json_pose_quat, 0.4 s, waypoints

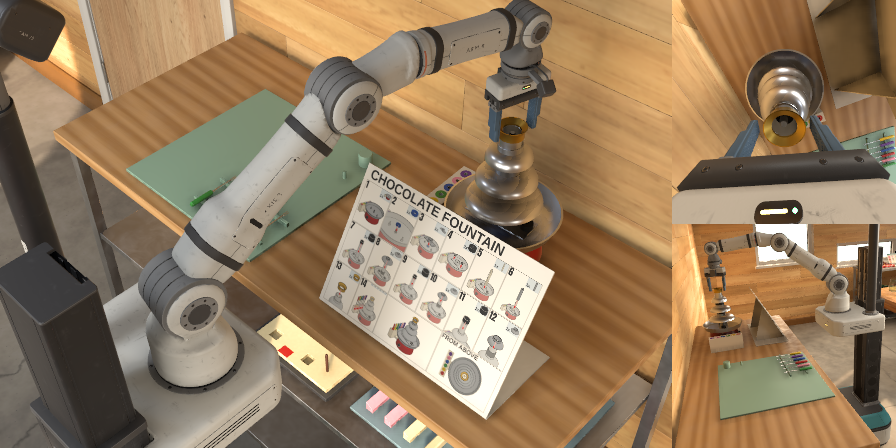R 737 -138 320, 1 0 -100, -95 31 -1, 72. Base. Camera -453 -906 1384, 50 53 -68, 71 -71 -3
{"arm": {"position": [0.737, -0.138, 0.320], "rotation": [0.006, -0.588, 0.809, -0.002], "gripper": 0.072}, "base": [0.000, 0.000, 0.000]}

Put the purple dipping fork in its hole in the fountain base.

{"arm": {"position": [0.736, -0.138, 0.334]}}
